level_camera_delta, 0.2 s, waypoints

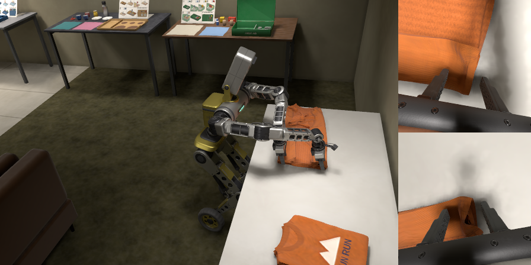R 581 1318 1506, 28 96 1, -30 10 -95, 60. L 378 1319 1574, 22 98 3, -30 10 -95, 61. Base. Camera 2133, -5 57 82, 100 9 0

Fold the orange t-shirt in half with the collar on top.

R499515499500500500500 L500515500500500500500 B500500500
